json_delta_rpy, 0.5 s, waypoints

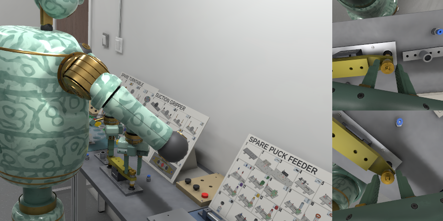R 308 -132 87, 0 0 -100, 68 -73 0, 34. L 344 65 87, 0 0 -100, 49 87 0, 34. Base. Camera -520 -1181 741, 65 70 -30, 75 -66 7

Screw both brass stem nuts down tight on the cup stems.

{"right": {"position": {"x": 0.3, "y": 0.2, "z": 0.3}, "rotation": {"roll": 0.0, "pitch": 0.1, "yaw": 36.9}, "grip": 0.00}, "left": {"position": {"x": 0.0, "y": 0.3, "z": 0.6}, "rotation": {"roll": 0.0, "pitch": 0.1, "yaw": 36.9}, "grip": 0.00}}
